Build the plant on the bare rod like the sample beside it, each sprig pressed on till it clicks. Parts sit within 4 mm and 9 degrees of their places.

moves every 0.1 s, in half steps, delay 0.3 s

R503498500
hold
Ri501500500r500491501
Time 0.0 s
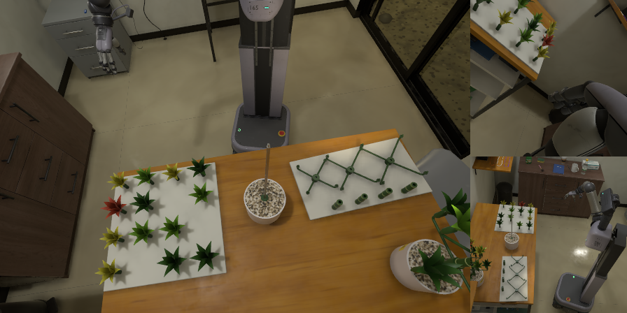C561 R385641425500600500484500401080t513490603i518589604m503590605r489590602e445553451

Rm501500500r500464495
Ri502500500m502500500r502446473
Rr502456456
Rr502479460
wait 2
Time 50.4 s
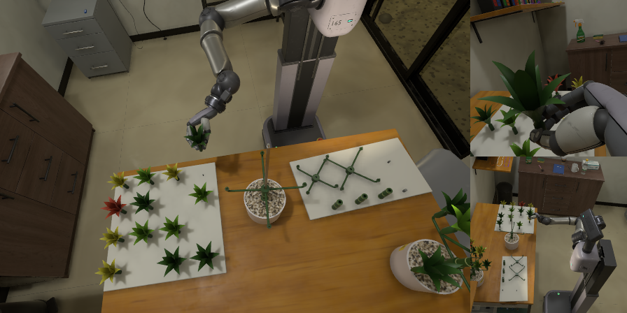C561 R466642336504551414400502496005t512529605i520546606m505549605r491536547e471624448

R567384488502504499500
R574392485502504499500
R590408478500504497500
R603432472500502497500
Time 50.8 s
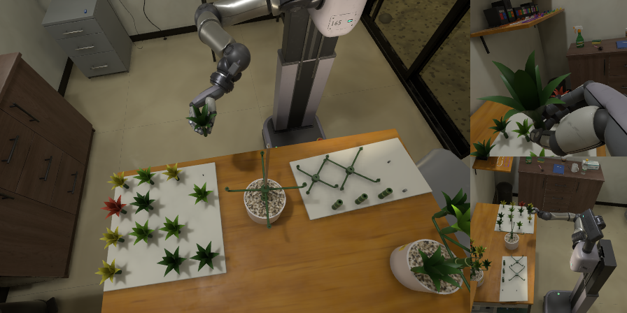C561 R475620335503552414400503498005t512529605i520546606m505549605r491536547e470615439

R615470468502498496500
R619504467502496496500
R616540473503494495500
R610564478503492495500
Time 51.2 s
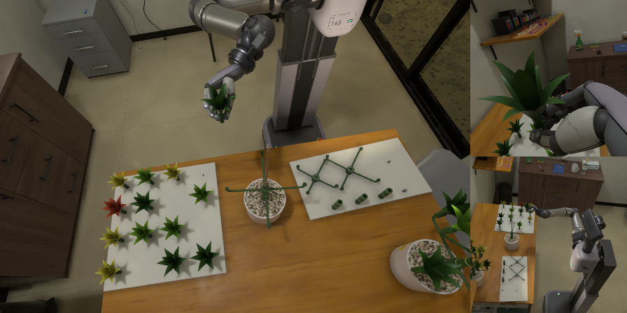C561 R490605331502552415400504500005t512530605i520546606m505549605r491536547e472598426

R598582479502492496500
R588594476503492498500
R580602473503492498500
R575602469
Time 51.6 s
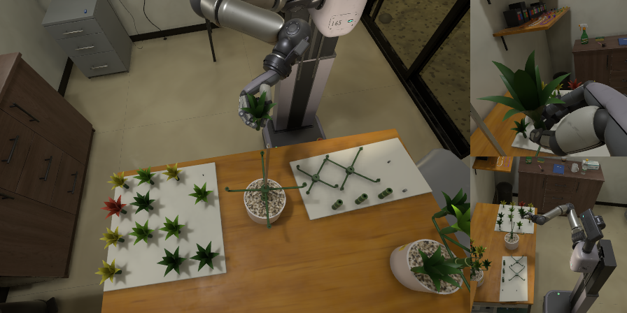C561 R510612326507553416400507496005t512530605i520546606m505549605r491536547e478588414

R569598468500494497500
R562590469500494497500
R549570472
R533548477
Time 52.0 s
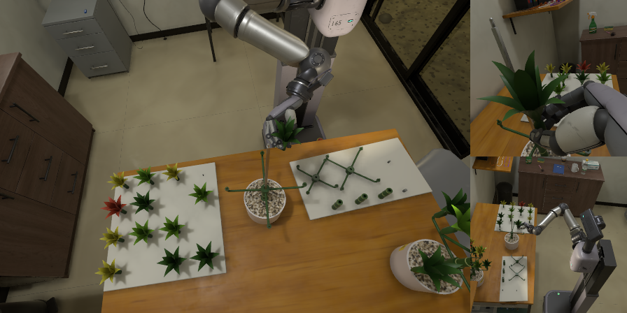C561 R524630321511554417401508493005t512530605i520546606m505549605r491536547e488586400

R517524486
hold
hold
R501498502
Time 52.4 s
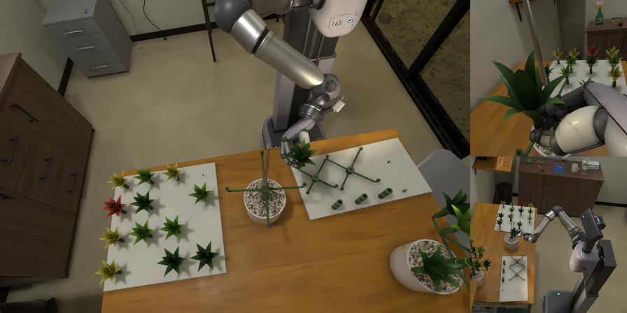C561 R532642316513554417401510491005t512530605i520546606m505549605r491536547e495588393

hold
R503498498
R510502487500500503500
R515506473
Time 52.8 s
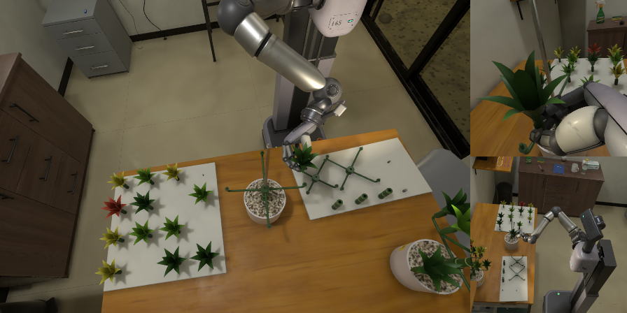C561 R533643315513554417401510490005t512530605i520546606m505549605r491536547e496588392

R518508465498500504500
R517508466
R514508476498500504500
R510508484
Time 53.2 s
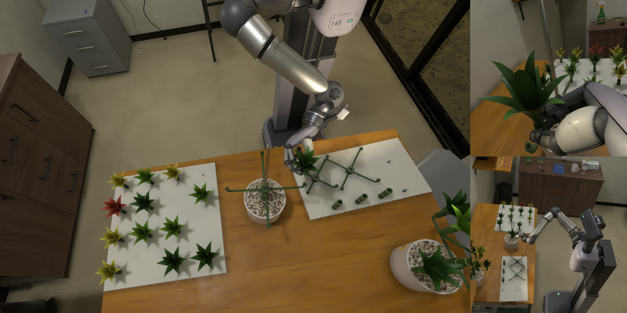C561 R534644311513554417401508490005t512530605i520546606m505549605r491536547e499588390

hold
hold
hold
hold
